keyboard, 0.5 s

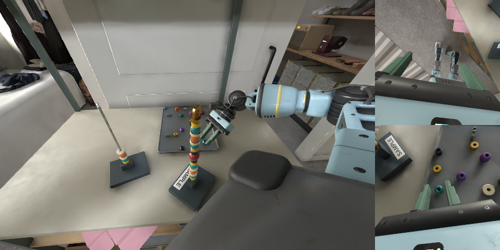R 80 432 413, -60 73 -31, -46 0 89, 33. L -268 179 -62, 0 100 0, 73 0 68, 110. Base. Head -43 40. Camera 466, 0 65 76, 100 0 0

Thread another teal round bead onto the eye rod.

R> f8
